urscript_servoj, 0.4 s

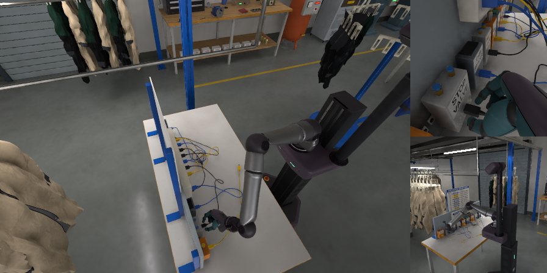R joints -8 77 42 71 77 -80 5, 674 177 64, 62 1 -79, 0 -100 -1, 13, tips 15 27 125, 15 66 125, 7 44 74, -10 40 66, -22 39 59. Torso joints 764. Base. Camera 790 452 1087, -23 -61 -76, -94 34 1
servoj([-0.1364, 1.3492, 0.7297, 1.2394, 1.3501, -1.4004, 0.0860])
rq_move(221)
set_thumb([0.015, 0.027, 0.125])
set_index([0.015, 0.066, 0.125])
set_middle([0.007, 0.044, 0.074])
set_ring([-0.010, 0.040, 0.066])
set_little([-0.022, 0.039, 0.059])
set_torso([0.764])
set_base([0.000, 0.000, 0.0000])

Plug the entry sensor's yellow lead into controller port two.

servoj([-0.1389, 1.3554, 0.7278, 1.2297, 1.3481, -1.3972, 0.0844])
rq_move(236)
set_thumb([0.015, 0.033, 0.125])
set_index([0.015, 0.061, 0.125])
set_middle([0.006, 0.044, 0.074])
set_little([-0.021, 0.039, 0.059])
set_base([0.000, 0.000, 0.0001])
